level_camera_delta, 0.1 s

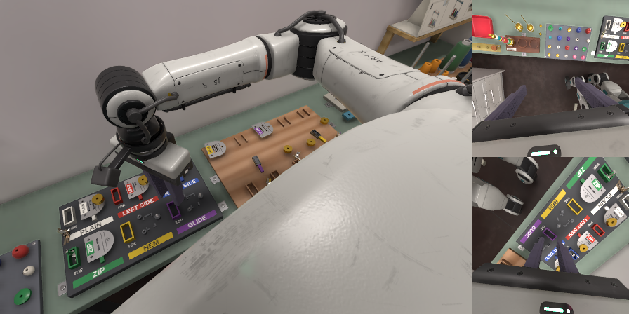R -142 442 240, -1 100 1, -89 -1 46, 33. L -505 205 -144, 0 100 0, 74 0 67, 128. Base. Head -42 52. Camera 509, 0 79 61, 100 0 0

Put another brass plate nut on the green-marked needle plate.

R553501532500476499500 L500500500500500500500 B500500500
